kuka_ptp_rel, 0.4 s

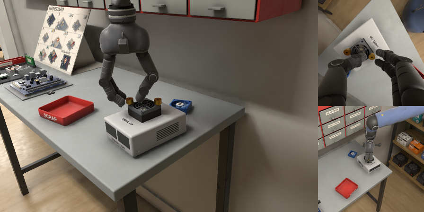R joints -31 123 20 114 -64 19 20, 637 -531 876, 1 1 -100, -40 92 0, 23, tips 0 -24 176, 15 22 178, -15 22 178. Torso joints 537. Base. Camera 96 -845 1140, 83 36 -43, 38 -92 -5

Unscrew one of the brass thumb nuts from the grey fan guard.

PTP_REL {A1 -1.47, A2 -2.15, A3 3.42, A4 0.07, A5 -3.29, A6 -1.12, A7 41.18}
GRIP(23.5)
